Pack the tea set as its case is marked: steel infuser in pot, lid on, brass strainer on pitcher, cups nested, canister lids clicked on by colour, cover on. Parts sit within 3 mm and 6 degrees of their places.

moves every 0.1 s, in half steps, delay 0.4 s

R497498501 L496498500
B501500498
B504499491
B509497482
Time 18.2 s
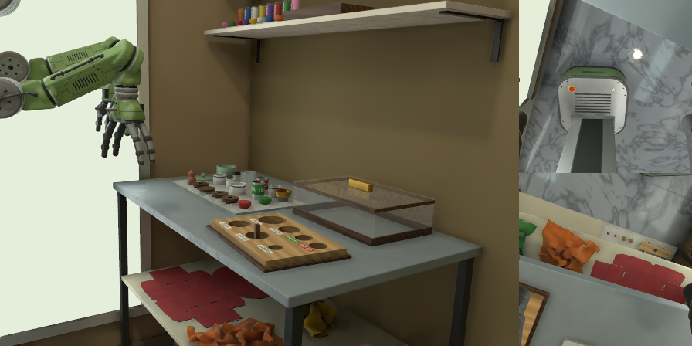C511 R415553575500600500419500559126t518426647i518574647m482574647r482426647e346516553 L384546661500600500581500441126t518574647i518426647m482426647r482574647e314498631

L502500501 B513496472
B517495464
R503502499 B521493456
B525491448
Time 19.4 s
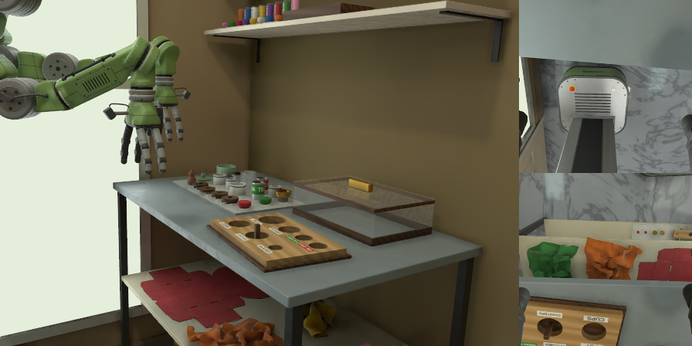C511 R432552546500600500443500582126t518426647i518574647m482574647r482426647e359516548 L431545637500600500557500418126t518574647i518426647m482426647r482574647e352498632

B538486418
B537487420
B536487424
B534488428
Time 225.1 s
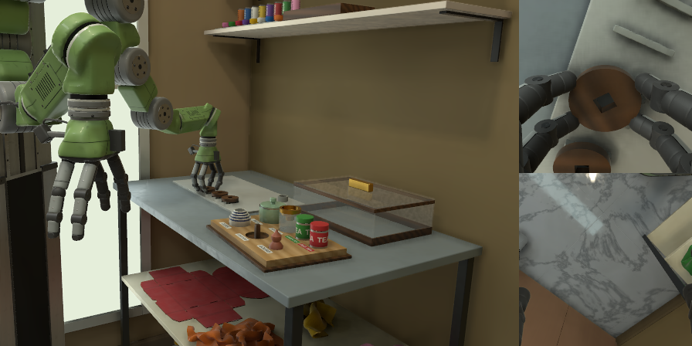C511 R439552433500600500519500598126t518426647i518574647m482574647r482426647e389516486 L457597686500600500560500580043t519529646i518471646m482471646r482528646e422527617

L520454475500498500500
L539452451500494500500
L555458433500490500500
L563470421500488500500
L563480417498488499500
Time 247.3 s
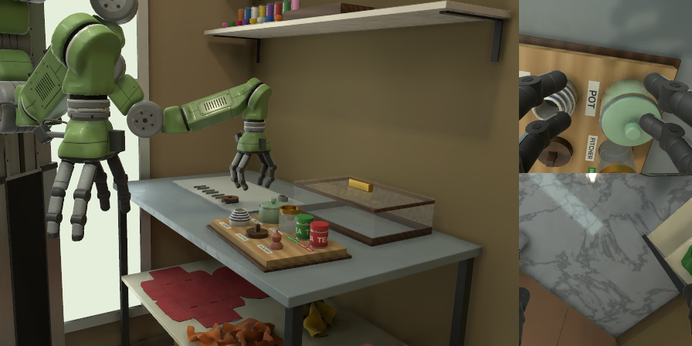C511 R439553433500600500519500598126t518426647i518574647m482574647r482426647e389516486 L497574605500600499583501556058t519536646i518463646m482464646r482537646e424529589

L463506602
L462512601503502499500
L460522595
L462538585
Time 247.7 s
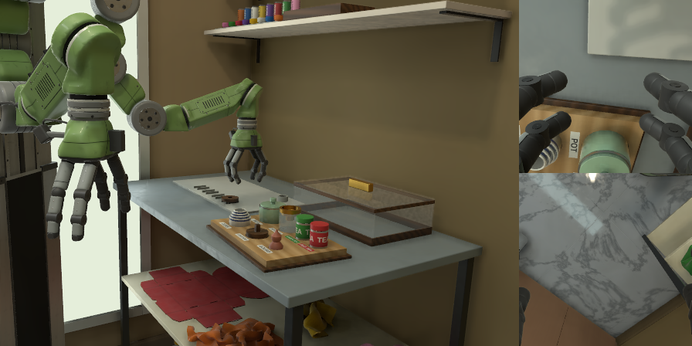C511 R439553433500600500519500598126t518426647i518574647m482574647r482426647e389516486 L491575625500600499583501556058t519536646i518463646m482464646r482537646e423528592

L467550569
L479548541
L490538517
L494522501
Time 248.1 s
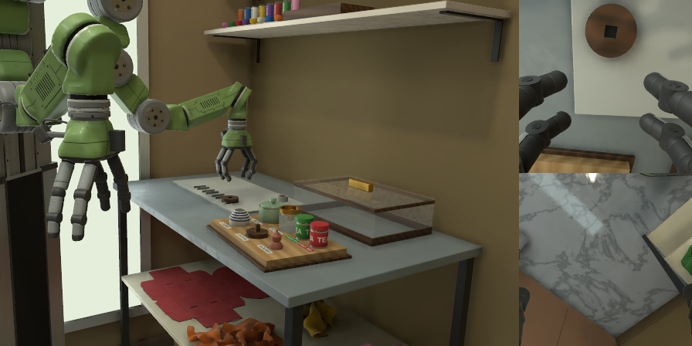C511 R439553433500600500519500598126t518426647i518574647m482574647r482426647e389516486 L483579646500600499584500555058t519536646i518463646m482464646r482537646e424528598

hold
hold
hold
hold
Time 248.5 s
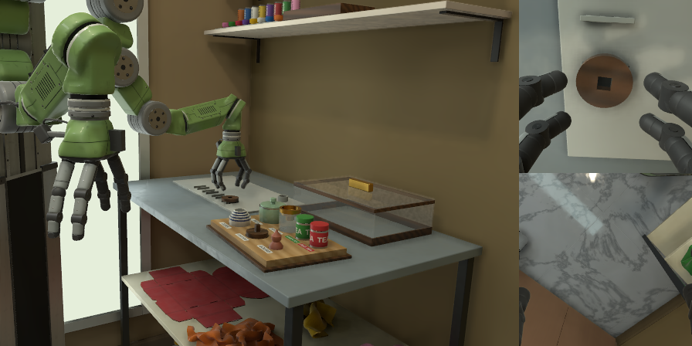C511 R439552433500600500519500598126t518426647i518574647m482574647r482426647e389516486 L479588654500600499584501555058t519536646i518463646m482464646r482537646e423529601

hold
L500508500
L498520499
L498528499500502500500
L497532501
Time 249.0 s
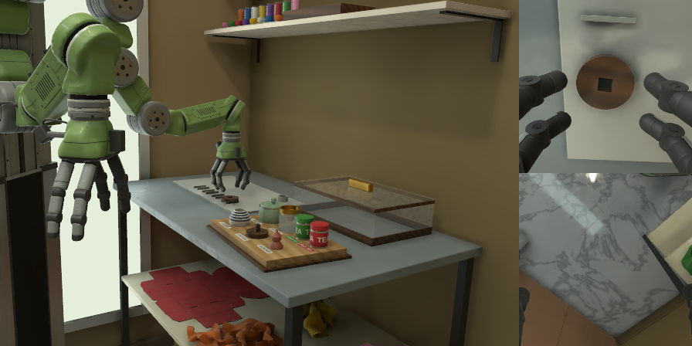C511 R439553433500600500519500598126t518426647i518574647m482574647r482426647e389516486 L479589654500600500584500555058t519536646i518463646m482464646r482537646e423530601

L497528501
L497522498
L498510499
hold
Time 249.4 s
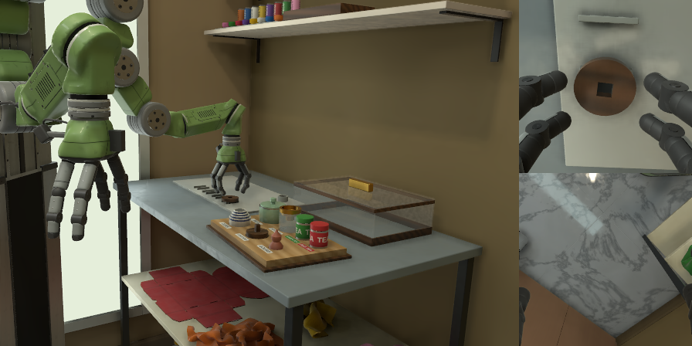C511 R439553433500600500519500598126t518426647i518574647m482574647r482426647e389516486 L479592654500600500584500554058t519536646i518463646m482464646r482537646e423530601

hold
Lt500497500i500503500m500503500r500497500
Lt500495500i500505500m500505500r500495500
Lt500495500i500505500
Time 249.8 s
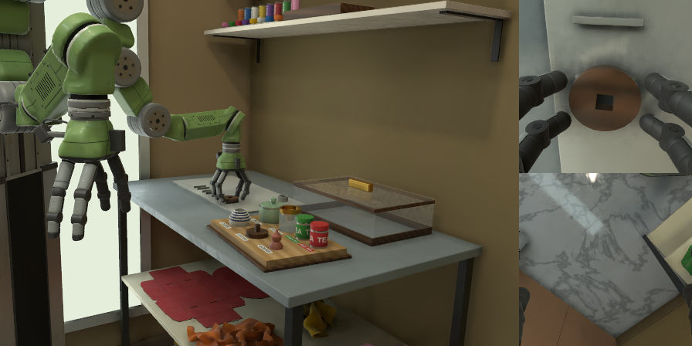C511 R439553433500600500519500598126t518426647i518574647m482574647r482426647e389516486 L479597654500600500584500554058t519536646i518463646m482464646r482537646e423531601

Lt500495500i500505500m500505500r500495500
Lt500495500i500505500m500504500r500496500
Lt500495500i500505500m500505500r500495500
Lt500501500i500499500m500499500
Lt500497499i500504499m500504499
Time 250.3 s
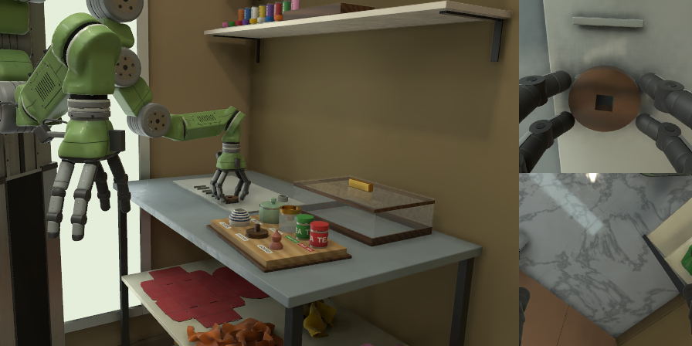C511 R439553433500600500519500598126t518426647i518574647m482574647r482426647e389516486 L479597654500600500584500554050t519532647i518467646m482467646r482533646e423531601

Lt500493498i500510498m500510498r500492498
Lt500490498i500515497m500515497r500487497
Lr500486497
Lm500512497r500487497
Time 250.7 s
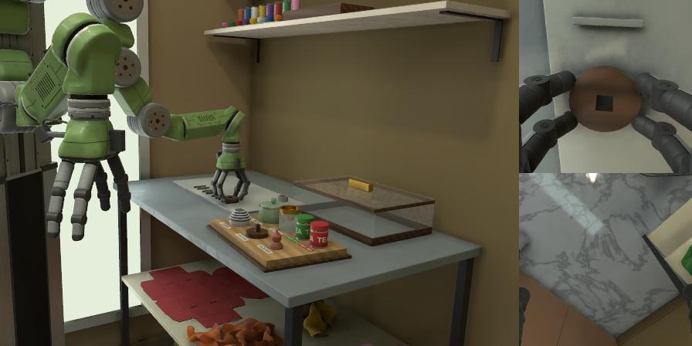C511 R439553433500600500519500598126t518426647i518574647m482574647r482426647e389516486 L479597654500600500584500554045t519530647i518469647m482469647r482530647e423531601

Li500512497
hold
hold
hold
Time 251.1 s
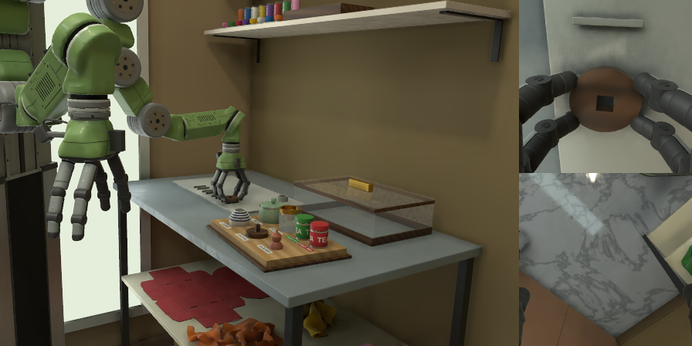C511 R439553433500600500519500598126t518426647i518574647m482574647r482426647e389516486 L479597654500600500584500554041t519528647i518471646m482471646r482529646e423531601

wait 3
L497482498
L500462493
L510442476
L520432451
L531440427
L536458407
L538474396
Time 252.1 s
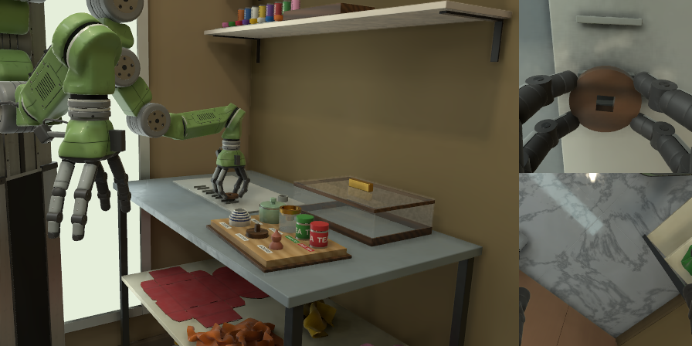C511 R439553433500600500519500598126t518426647i518574647m482574647r482426647e389516486 L479594653500600500584500554041t519528647i518471646m482471646r482529646e423530601

L536482395
L532486395
L531486392
L526486392
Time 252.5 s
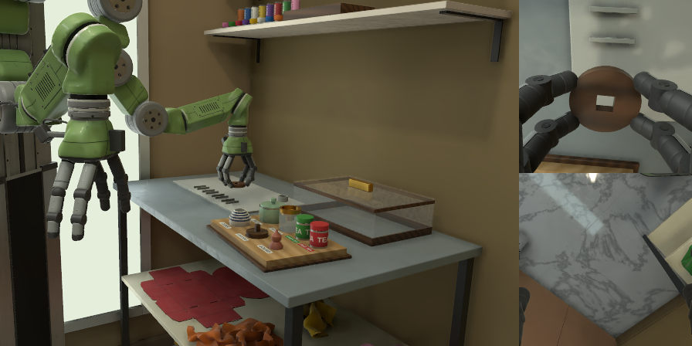C511 R439553433500600500519500598126t518426647i518574647m482574647r482426647e389516486 L486582639500600501584500554041t519528647i518471646m482471646r482529646e423529596

L523486390498502499500
L519488392
L518488391
L514488389
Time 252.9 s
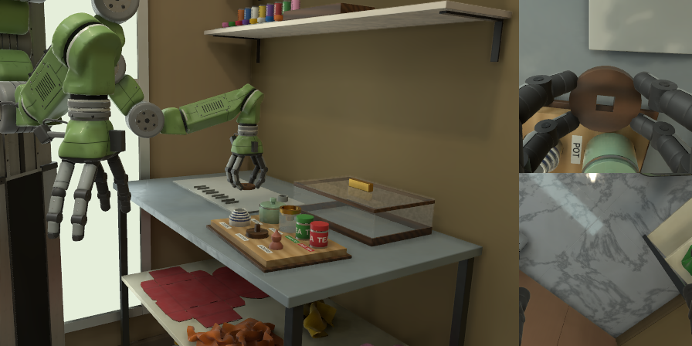C511 R439553433500600500519500598126t518426647i518574647m482574647r482426647e389516486 L494578616500600501584500554041t519528647i518471646m482471646r482529646e423530591

L511490390
L509496390
L506506391
L502528401
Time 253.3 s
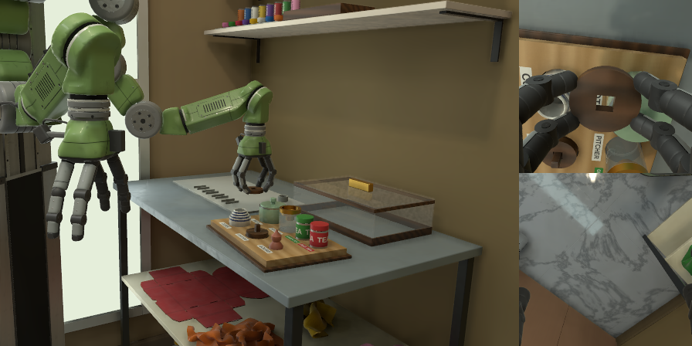C511 R439553433500600500519500598126t518426647i518574647m482574647r482426647e389516486 L499576593500600501585500553041t519528647i518471646m482471646r482529646e424529586

L499546417
L498548450
L498540480
L498524496
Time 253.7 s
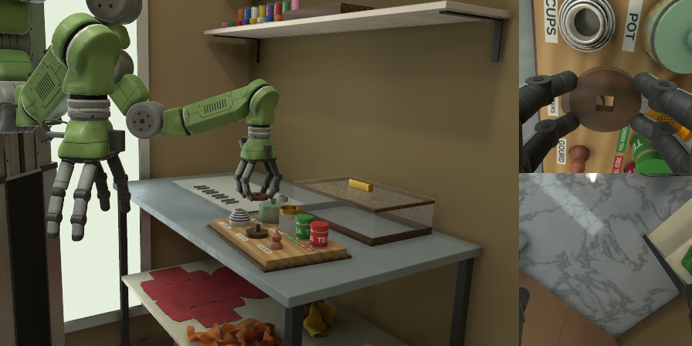C511 R439553433500600500519500598126t518426647i518574647m482574647r482426647e389516486 L502575569500600501585500553041t519528647i518471646m482471646r482529646e428529581

hold
hold
hold
hold
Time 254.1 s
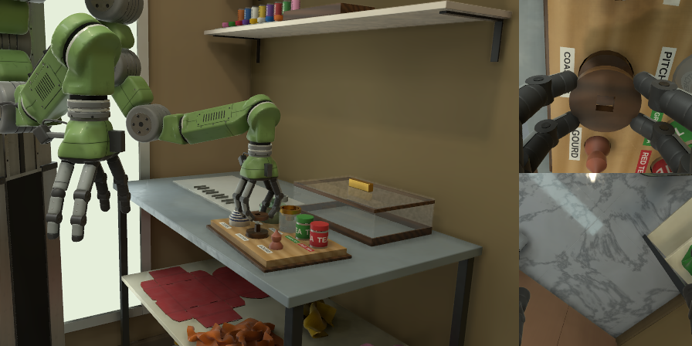C511 R439553433500600500519500598126t518426647i518574647m482574647r482426647e389516486 L502585556500600501585500553041t519528647i518471646m482471646r482529646e429531578

hold
hold
hold
L498498503
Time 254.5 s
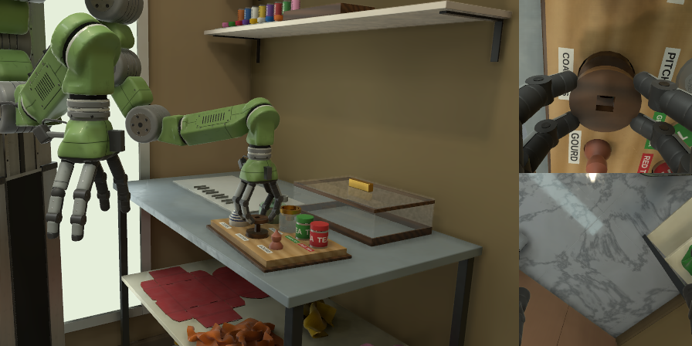C511 R439553433500600500519500598126t518426647i518574647m482574647r482426647e389516486 L502586556500600500585500553041t519528647i518471646m482471646r482529646e429531578

hold
L499500502
hold
L500500500500502500500
L500504500
L499508502
L497508501
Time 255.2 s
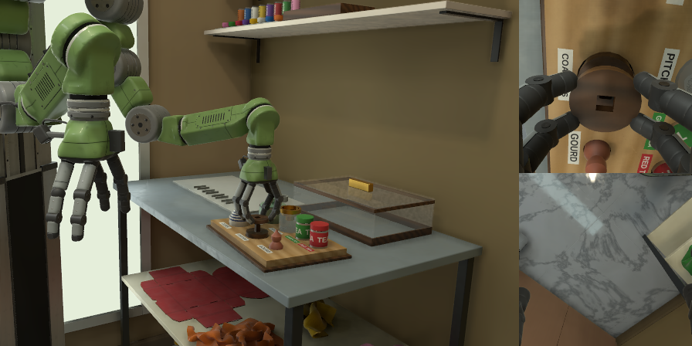C511 R439553433500600500519500598126t518426647i518574647m482574647r482426647e389516486 L502586557500600500585500553041t519528647i518471646m482471646r482529646e429531578

L497508501
L499508502
L499508502
L499508502
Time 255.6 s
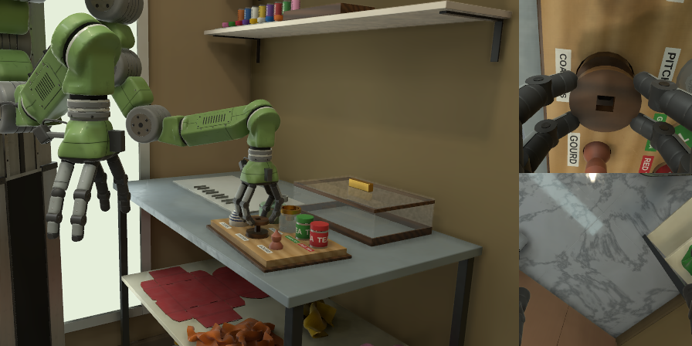C511 R439553433500600500519500598126t518426647i518574647m482574647r482426647e389516486 L503587557500600500585500553041t519528647i518471646m482471646r482529646e429531578

L497508501
L497508501
L499508502
L499508502
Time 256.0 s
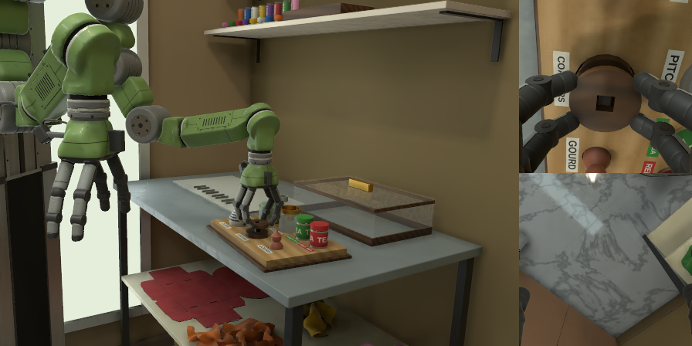C511 R439553433500600500519500598126t518426647i518574647m482574647r482426647e389516486 L503589557500600500585500553041t519528647i518471646m482471646r482529646e429532578

L499508502
L498508499
L497506501
hold
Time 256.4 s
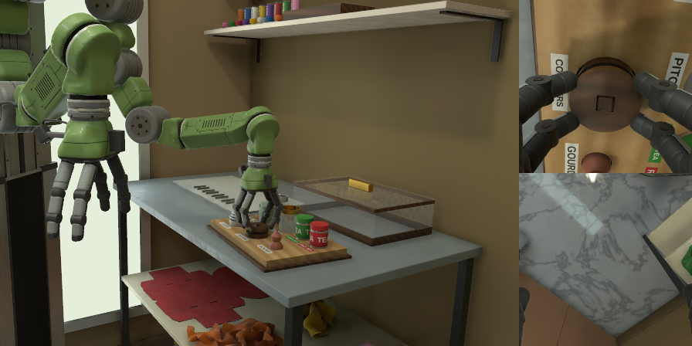C511 R439553433500600500519500598126t518426647i518574647m482574647r482426647e389516486 L503591557500600500585500552041t519528647i518471646m482471646r482529646e429532578

L499500502
hold
hold
Lt500495499i500506499m500506499r500494499
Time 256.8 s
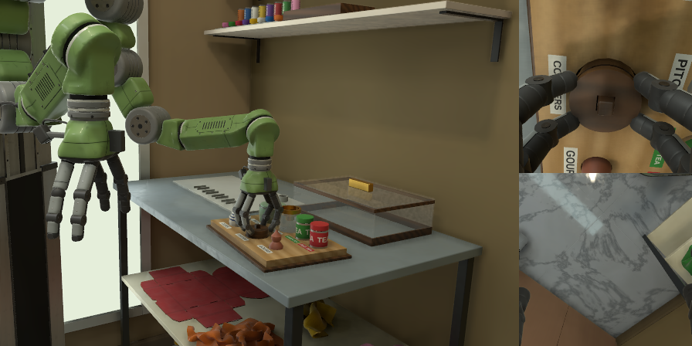C511 R439553433500600500519500598126t518426647i518574647m482574647r482426647e389516486 L503593556500600500585500553041t519528647i518471646m482471646r482529646e428532578

Lt500499500i500501500m500501500r500499500
Lt500501500i500499500m500499500r500501500
Lt500502500i500499500m500499500r500502500
Lt500502500i500498500m500498500r500502500
Lt500503500i500497500m500497500r500503500
Lt500506500i500494500m500494500r500506500
Li500495500m500495500r500505500
Lt499504500i500497500
hold
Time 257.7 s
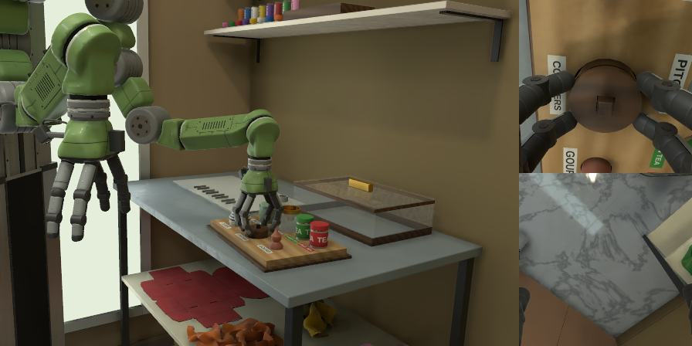C511 R439553433500600500519500598126t518426647i518574647m482574647r482426647e389516486 L503593557500600500585500553048t519531647i518468647m482468646r482532646e429532578

L497490501
L499476502
L502454513
L507432530
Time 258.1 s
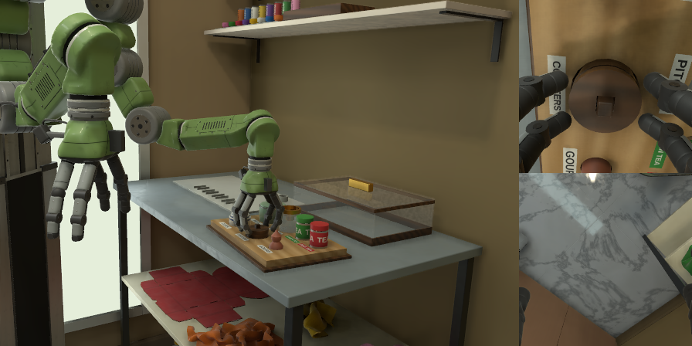C511 R439553433500600500519500598126t518426647i518574647m482574647r482426647e389516486 L503593557500600500585500553057t519537647i518464647m482464646r482536646e429532578

L511430554499498502500t500494500i500506500m500505500r500495500
L519444580500496500500t500489500i500511500m500511500r500489500
L522462598500494500500t500488500i500511500m500512500r500488500
L523474603t500496499i500505499m500505499r500495499
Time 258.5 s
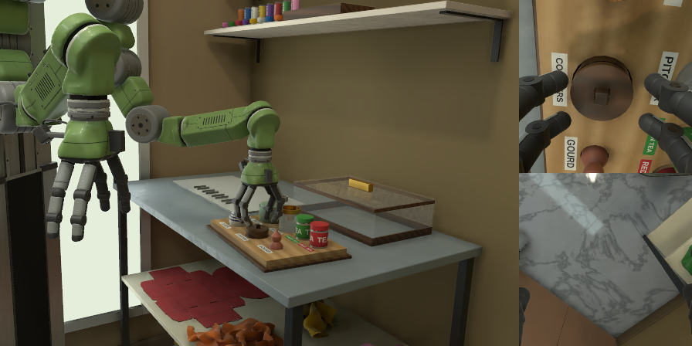C511 R439553433500600500519500598126t518426647i518574647m482574647r482426647e389516486 L503584559500600500585500552058t518537647i518464647m482463646r482537646e429531579

L525480605502496501500t500498500i500502500m500501500r500499500
L525482605502496501500t500499500i500501500m500501500r500499500
L525484605502496501500t500494499i500507499m500507499r500493499
L525482605503496499500t500499500i500502500m500501500r500499500
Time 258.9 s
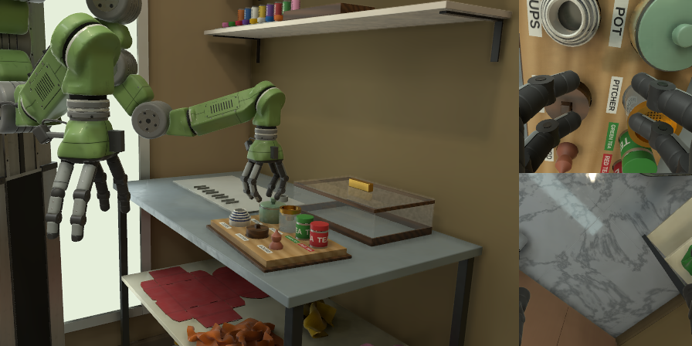C511 R439553433500600500519500598126t518426647i518574647m482574647r482426647e389516486 L507575576500600499583500555037t518526647i518473647m482473646r482527646e431529582

L523484603503496499500t500498500i500502500m500502500r500498500
L523484603501496498500t500502501i500498501m500499501r500501501
L523484603500496500500
L523482603500494500500t500501500
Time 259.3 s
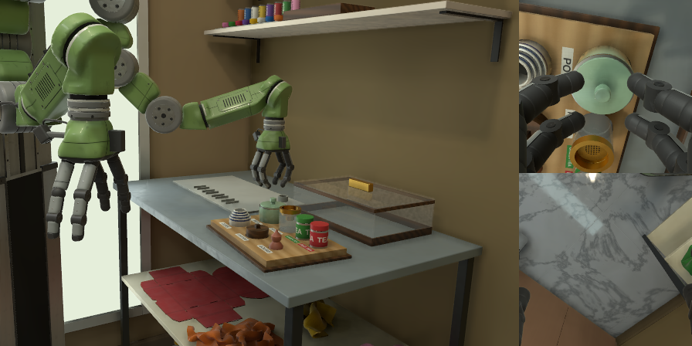C511 R439553433500600500519500598126t518426647i518574647m482574647r482426647e389516486 L513571601500600499582501558029t518522646i518478646m482477646r482523646e439525590

L525482605
L524484602503496499500
L524482602503496499500
L524482602503496499500
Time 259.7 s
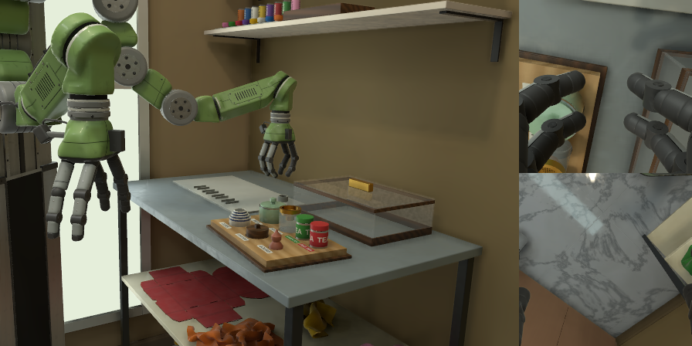C511 R439553433500600500519500598126t518426647i518574647m482574647r482426647e389516486 L518568624499600499580501560032t518524647i518476647m482476647r482524647e447519599

L524482602501496498500
L522484598501496498500
L519486580
L513490555502498497500
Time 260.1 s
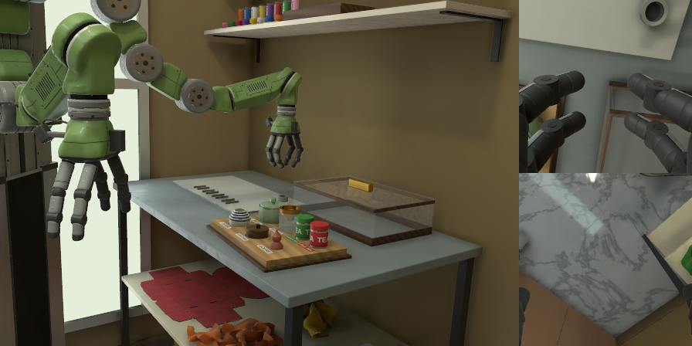C511 R439553433500600500519500598126t518426647i518574647m482574647r482426647e389516486 L523565644499600499578501562032t518524647i518476647m482476647r482524647e454513608

L506494529
L501496510
hold
hold
